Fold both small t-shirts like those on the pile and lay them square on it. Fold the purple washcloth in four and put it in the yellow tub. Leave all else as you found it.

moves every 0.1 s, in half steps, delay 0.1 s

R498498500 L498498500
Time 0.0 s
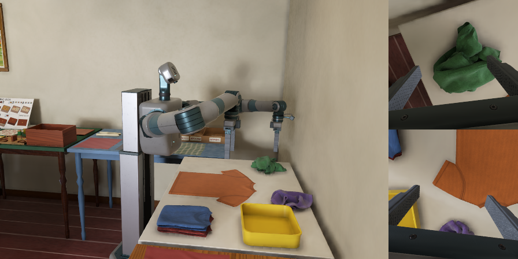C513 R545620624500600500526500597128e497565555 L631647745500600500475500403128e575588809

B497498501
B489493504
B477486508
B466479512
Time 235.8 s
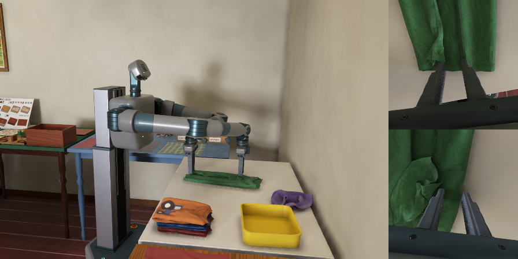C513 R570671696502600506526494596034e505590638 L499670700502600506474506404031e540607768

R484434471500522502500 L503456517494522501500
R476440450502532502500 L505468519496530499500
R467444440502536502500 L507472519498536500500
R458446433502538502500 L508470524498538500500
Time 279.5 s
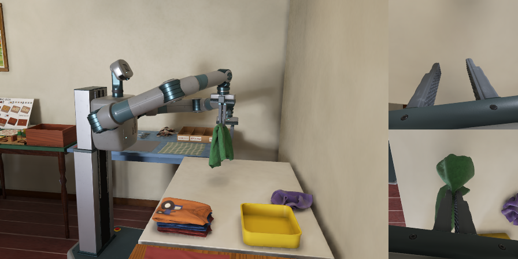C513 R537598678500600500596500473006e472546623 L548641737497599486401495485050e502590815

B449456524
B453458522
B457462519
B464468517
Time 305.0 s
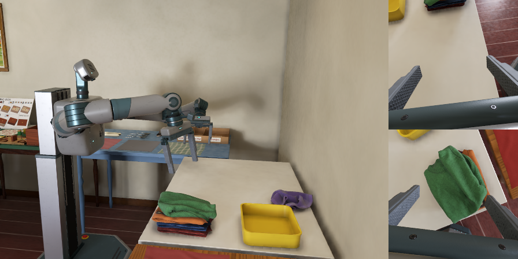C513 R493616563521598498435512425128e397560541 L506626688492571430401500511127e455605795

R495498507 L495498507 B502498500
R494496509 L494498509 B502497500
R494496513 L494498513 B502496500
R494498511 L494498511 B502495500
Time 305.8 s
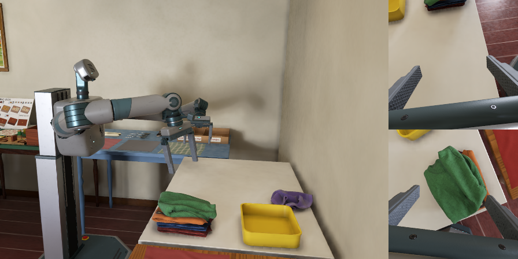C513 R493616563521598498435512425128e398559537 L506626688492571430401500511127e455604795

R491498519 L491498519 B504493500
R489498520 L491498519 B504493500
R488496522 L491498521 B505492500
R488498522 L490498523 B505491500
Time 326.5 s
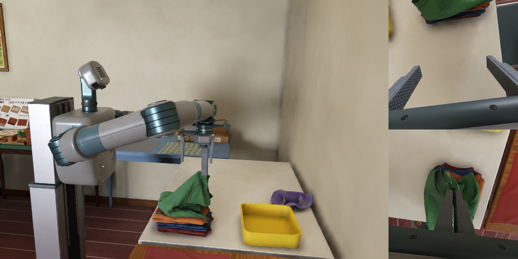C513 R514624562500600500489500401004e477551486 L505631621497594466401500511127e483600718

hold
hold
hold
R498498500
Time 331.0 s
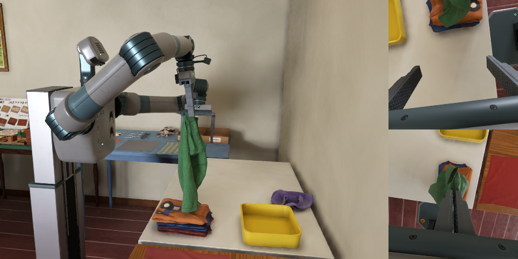C513 R500563564514599498489500401004e464504485 L505604621497594466401500511127e484574718

R496450497e502456500 L496452499e502456498
R496450497e504456501 L496452499e500456498
R496448499e504454501 L498448500e502452498
R496450499e504454501 L498448498e502452498
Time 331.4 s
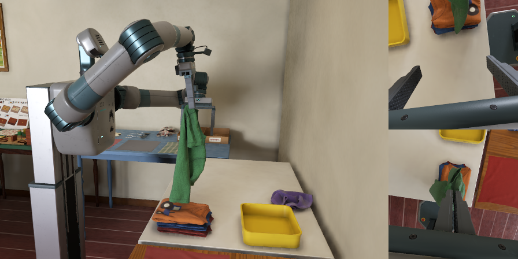C513 R500555564514599498489500401004e463495485 L505596621497594466401500511127e484566718

R496448499e504454501 L498448498e503452496
R498448498e502452500 L496448497e503452496
R498450498e504454501 L496450497e500452498
R498450498e504452501 L496448499e500452498
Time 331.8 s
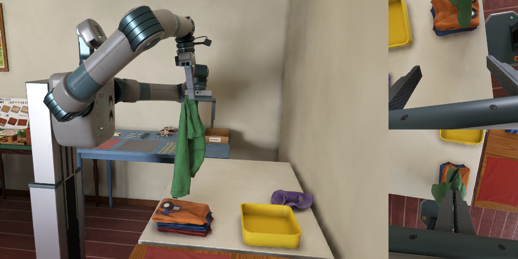C513 R500546564514599498489500401004e464487485 L505587621497594466401500511127e484557718

R496446497e504452501 L498446500e500450498
R496446499e502450500 L498446500e500450498
R496446499e502452500 L498446498e502450498
R496450499e504454501 L496450497e502452498
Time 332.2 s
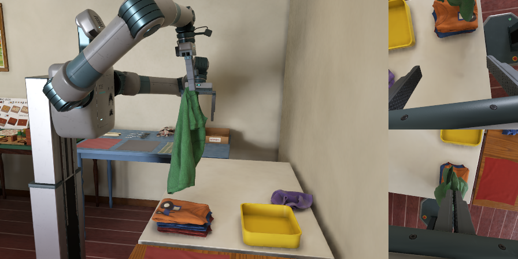C513 R500537564514599498489500401004e464478485 L505578621497594466401500511127e483548718

R496452497e504456499 L498452498e500454498
R496460497e506458499 L498462498e500458500
R496472497e506470499 L498472500e500470500
R498484498 L496484499
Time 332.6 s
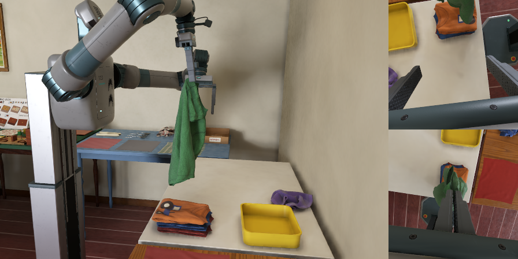C513 R500529564514599498489500401004e464469485 L506570621497594466401500511127e483540718

hold
R498496500
hold
hold
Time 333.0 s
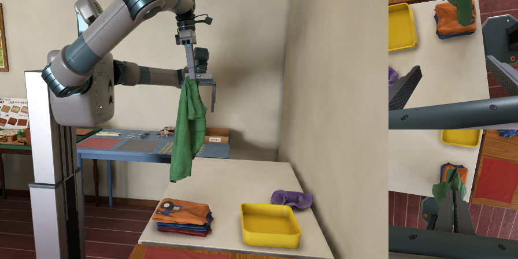C513 R500528564514599498489500401004e464467484 L505569622497594466401500511127e483538719

L496496497
hold
hold
hold
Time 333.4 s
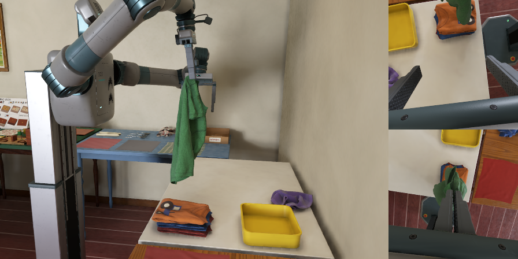C513 R500527564514599498489500401004e464467485 L505569621497594466401500511127e483538718

hold
hold
hold
hold
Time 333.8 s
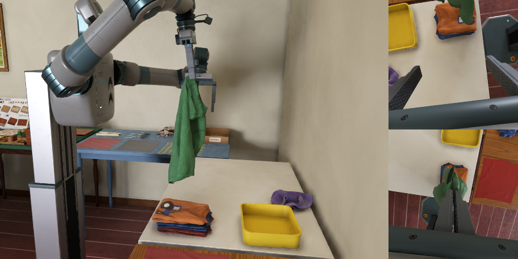C513 R500527564514599498489500401004e464467485 L505569621497594466401500511127e483538718

hold
hold
hold
hold
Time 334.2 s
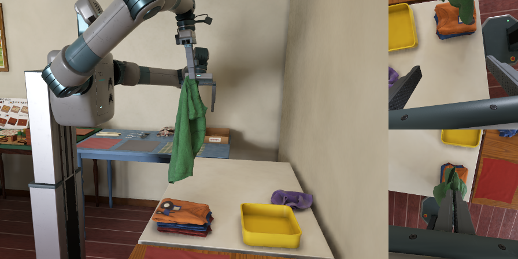C513 R500527564514599498489500401004e464467485 L505569621497594466401500511127e483538718

hold
hold
hold
hold
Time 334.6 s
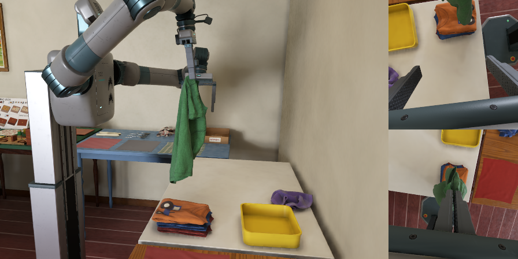C513 R500527564514599498489500401004e464467485 L505569621497594466401500511127e483538718

hold
hold
hold
hold
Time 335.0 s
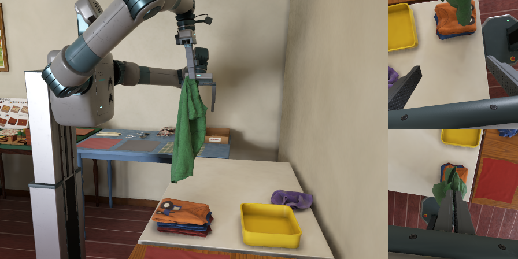C513 R500527564514599498489500401004e464467485 L505568621497594466401500511127e483538718

B501503500
B503509500
B505518500
B507527500
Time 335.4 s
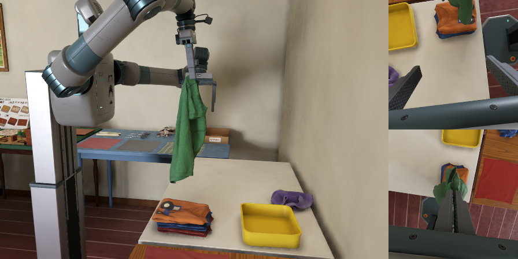C513 R501527565514599499489500401004e465467486 L506568622497594466401500511127e484538720

B509536500
B511543500
B513549500
B515555500
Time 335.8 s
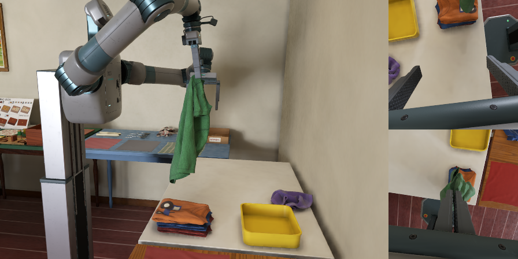C513 R507527580514599499489500401004e470467499 L512568638497594466401500511127e489538733

B516560500
B517564500
B517567500
B518570500
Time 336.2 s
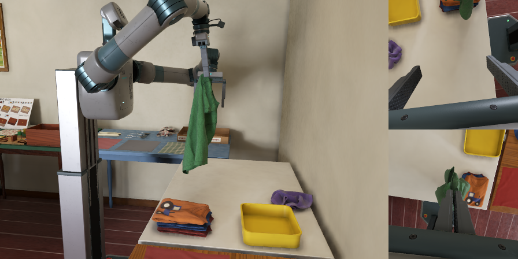C513 R516527604514599499489500401004e479467522 L521568662497594466401500511127e498538756

B519572500
B519572500
B519571500
B518568500
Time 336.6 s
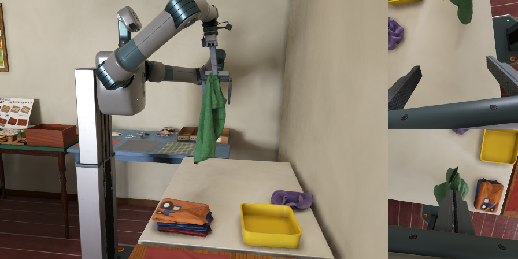C513 R527527633514599498489500401004e489467550 L532569690497594466401500511127e509538784

B518566500
B516562500
B515557500
B513551501
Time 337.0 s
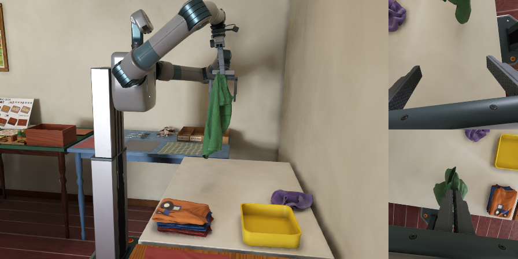C513 R537527659514599498489500401004e500467576 L542569716496594466401500511127e519538810

B512545501
B510538500
B508530500
B506522500
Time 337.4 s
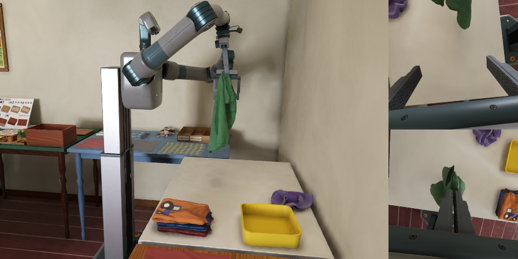C513 R544527676514599498489500401004e507467594 L549569733497594466401500511127e526538828

B504514500
hold
hold
hold
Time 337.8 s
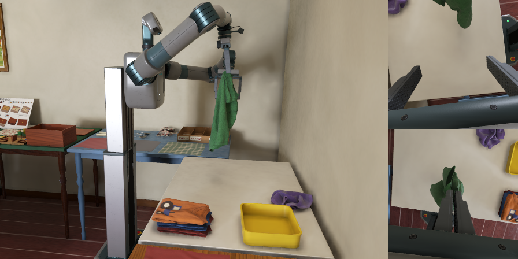C513 R546527681514599498489500401004e509467600 L551569738496594466401500511127e529538834

hold
hold
hold
hold
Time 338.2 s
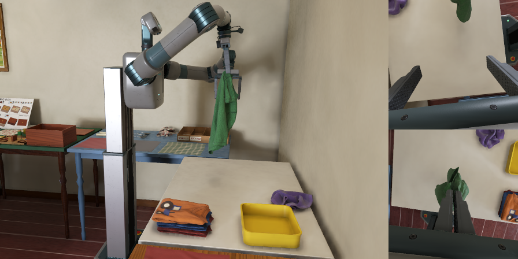C513 R545527680514599499489500401004e509467601 L550568737497594466401500511127e528538835

hold
hold
hold
hold
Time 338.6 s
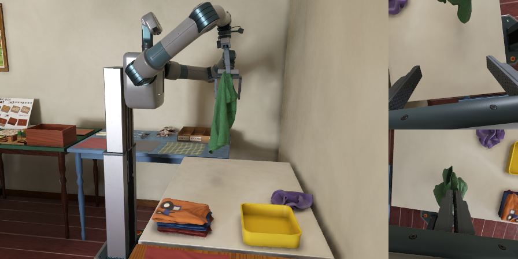C513 R545527680514599498489500401004e509467601 L551568738497594466401500511127e528538835

hold
hold
hold
hold
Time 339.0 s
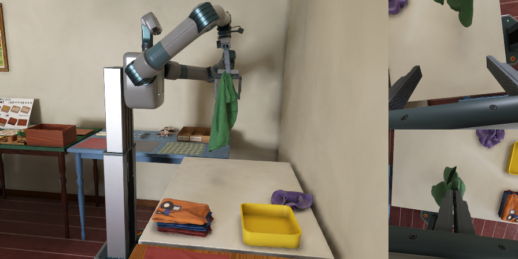C513 R545527680514599498489500401004e509467601 L551568738497594466401500511127e528538835

hold
hold
hold
hold
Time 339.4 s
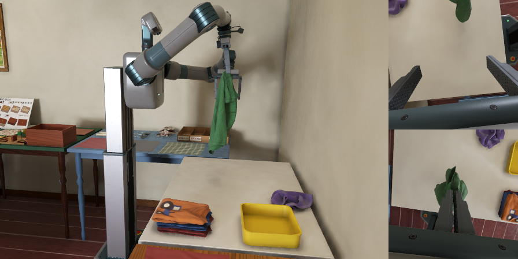C513 R545527680514599498489500401004e509467601 L551568738497594466401500511127e528538835

hold
hold
R498500498500494500500 L498502500496500499500
R501500496498488500500 L500506502490500500496
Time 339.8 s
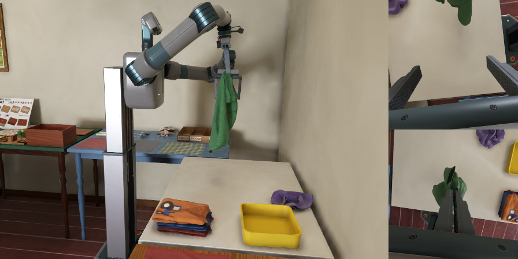C513 R545527680514599498489500401004e509467601 L551568738497594466401500511127e528538835

R503500494496482499500 L503510505486500502500
R505500493496478499500 L506512503484500501493
R505502493496474499500 L508514499484500501500
R507502491496470499500 L509516495482500501496
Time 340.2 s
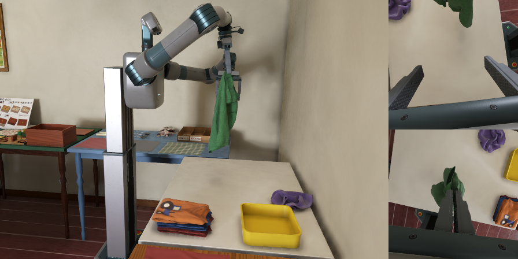C513 R546528680514599498500498400004e510468601 L552570738496591459401500511119e525540838

R508502489496468499500 L511516492479500503500
R508502489494466501500 L512516490479500503496
R508504489494464501500 L512514488479500503500
R510504489494460499500 L514514486477500502495
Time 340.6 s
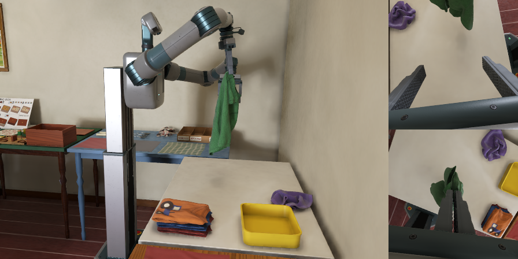C513 R548529678514599498519495402004e511471599 L554574737494585448401500511111e520545842

R512504490494460499500 L517514484478500500500
R512504488494458499500 L517514482476500500496
R512504488492458499500 L515512480475500502500
R512504488492456499500 L515512480475498502495
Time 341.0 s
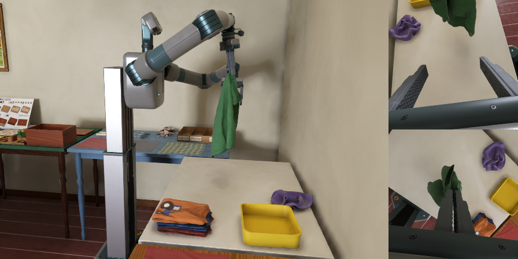C513 R550529677515599498539492408004e513474599 L557576735493579438401500511102e517550844

R510504487492456501500 L516512478475498502500
R510504487494456501500 L516512476475500502495
R512504488494456499500e507516495 L514510476475500502500
R512504488494456499500 L514508474475500502496
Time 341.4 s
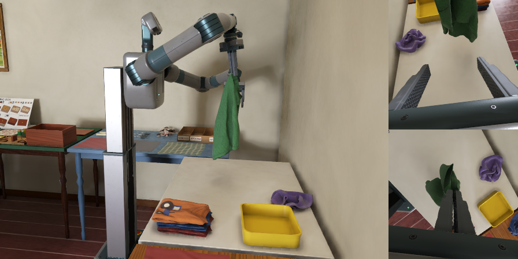C513 R553531675515599498564488424004e515478598 L560579731492567426401500511092e514556844

R510504487492456499500 L512508474475500502500
R510504489492456501500 L512506474475500502495
R510504489494458499500 L510506473475500502500
R512504490494460501500 L509504471477500502497
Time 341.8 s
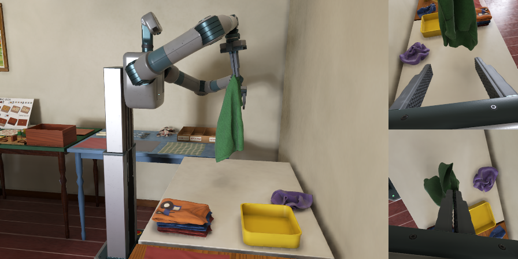C513 R556532673516599497582485445004e515480597 L563580727491555417401500511083e512562843

R510502489494462499500 L509504471477500502500
R510502489494464499500 L507502471480498501496
R508502489494466499500 L504500472480498501500
R507502491494468499500 L502498472480500501497
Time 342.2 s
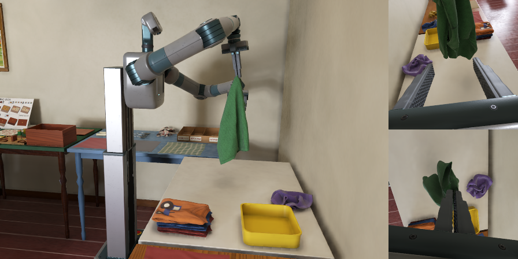C513 R558532672517599498592483465004e516483596 L565581723490544411401500511076e511569841

R506502491496470499500 L500498474481500503500
R505502493496472499500 L500498476482500501497e499528484
R505502493496476499500 L498496477484498501500
R503500494496480499500 L497496481486500502500
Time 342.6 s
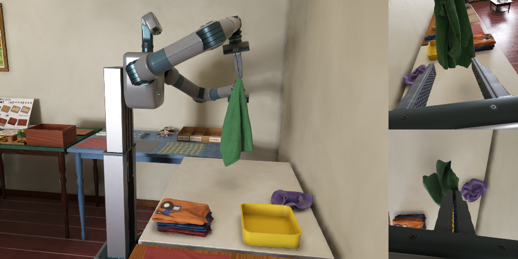C513 R560533671517598498597483483004e517485595 L565581718490533406401500511070e510575838

L498496488490500500500
hold
hold
hold
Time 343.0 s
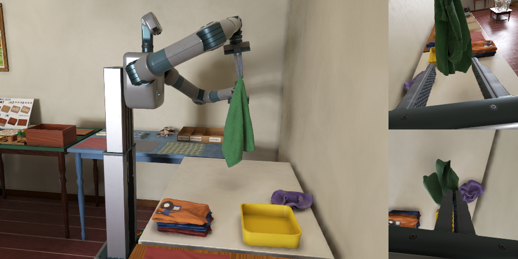C513 R560533670518598498598482490004e517486595 L565581717490528404401500511070e509578836

L496498497
hold
L494496497
L494496497
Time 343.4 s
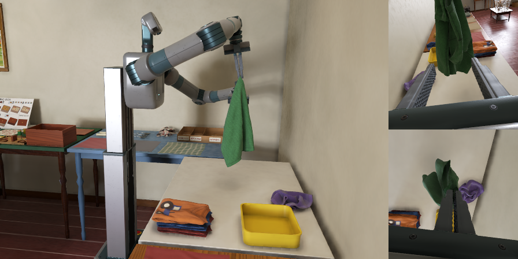C513 R560533670518598498598482489004e517486595 L565581716490528404401500511070e509578836

L494496497
hold
hold
hold
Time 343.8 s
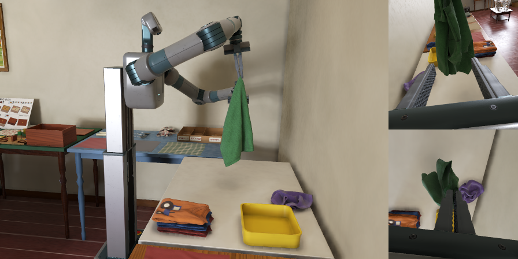C513 R560533670518598498598482489004e517486595 L565581716490528404401500511070e509578836

hold
hold
hold
hold
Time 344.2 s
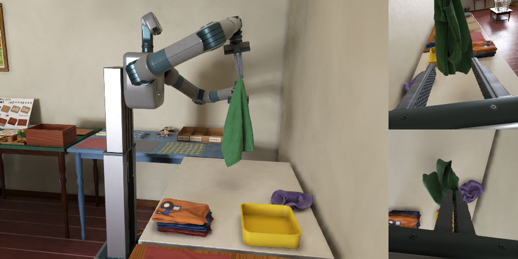C513 R560533670518598498598482489004e517486595 L565581716490528404401500511070e509578836

hold
hold
hold
hold
L488492474496500501494
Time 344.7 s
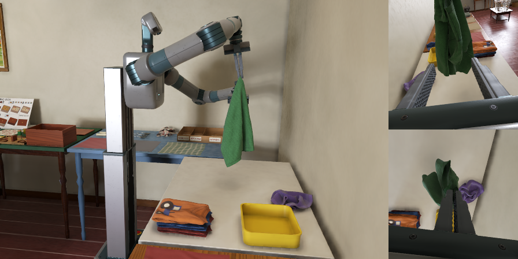C513 R560533670518598498598482489004e517486595 L565581716490528404401500511070e509578836

L480486450490500500488
L473480427486500502500
L472478421484500501494
L473478417484500501500
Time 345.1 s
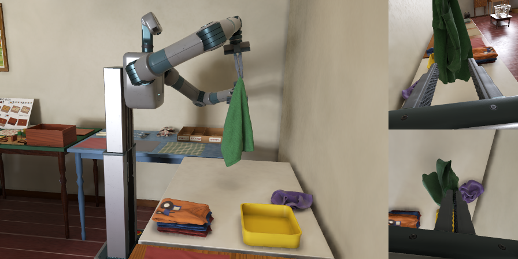C513 R560533671518598498598482489004e517486595 L562579708490522403401500511052e510581833

L473480417484500501494e516536450
L476482419484500501500e516534448
L480486424486500502500e516532448
L484492435490500500500e516526452
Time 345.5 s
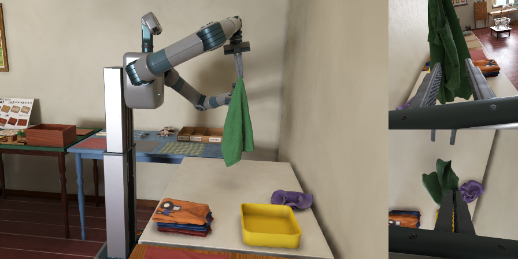C513 R560533670518598498598482489004e517486595 L558576694489512401401500511046e512587825

L489496444
L491500452
L493502454
L493502456
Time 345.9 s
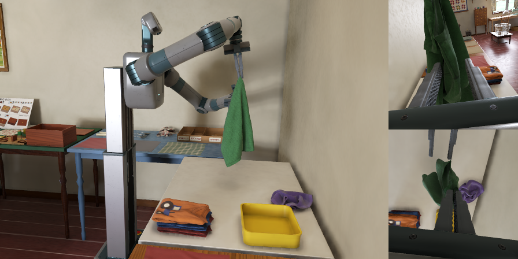C513 R560533670518598498598482489004e517486595 L557575684489509401401500511046e515590818

L494502459
L495500471
hold
hold
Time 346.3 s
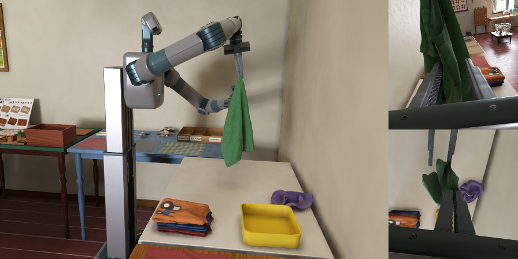C513 R560533670518598498598482489004e517486595 L556576678489509401401500511046e518592813

hold
R498498500
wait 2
L500498502
R496498499
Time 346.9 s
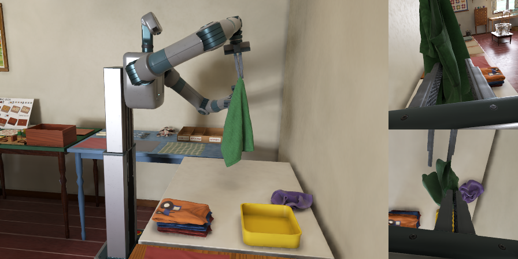C513 R560533670518598498598482489004e517486595 L556576678489509401401500511046e518592813

hold
hold
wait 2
L498500500500500500489
hold
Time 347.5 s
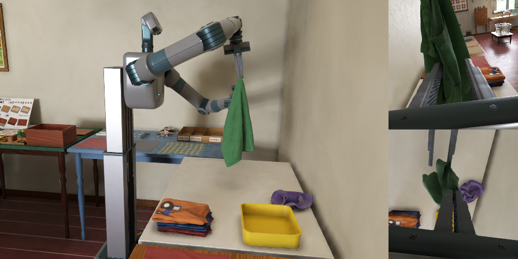C513 R560533670518598498598482489004e517486595 L556576678489509401401500511046e518592813

hold
hold
L496498499500500500488
hold
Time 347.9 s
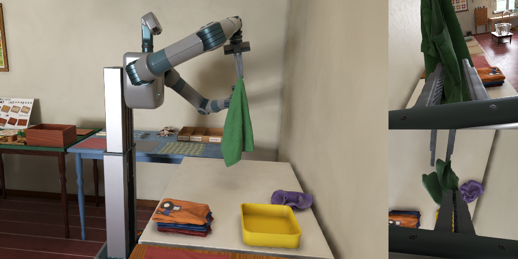C513 R560533670518598498598482489004e517486595 L556576678489509401401500511035e518592813

L496498499500500500490
hold
L498498500500500500497
hold
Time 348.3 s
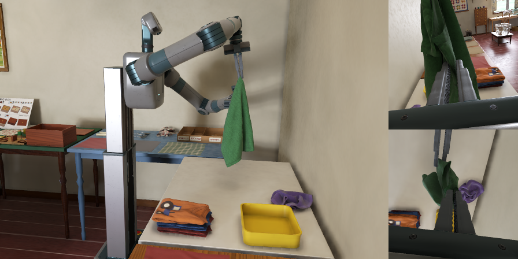C513 R560533670518598498598482489004e517486595 L556576678489509401401500511013e518592813

L498498500500500500495
L496498499500500500495
hold
hold
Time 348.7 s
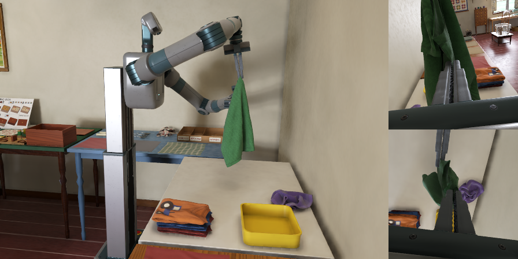C513 R560533670518598498598482489004e517486595 L556576678489509401401500511003e518592813

L498498500
hold
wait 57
R496500499502500502500 L498496510506500499500
R496500497 L501496518512500498500
